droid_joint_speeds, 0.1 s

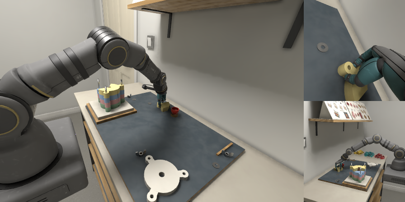R joints 3 57 25 71 -20 20 -8, 639 168 35, -1 0 -100, 88 48 -1, 8, tips 13 25 104, 13 53 105, 5 37 59. Torso joints 571. Base. Camera 169 -379 409, 53 72 -45, 82 -57 5

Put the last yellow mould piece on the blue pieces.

[-0.15, -0.36, -0.07, 0.11, 0.02, 0.12, 0.18, 1.00, 0.000, 0.000, 0.000, 0.000, 0.000, 0.000, 0.000, 0.001, -0.015, 0.000, 0.000, 0.000, 0.00]
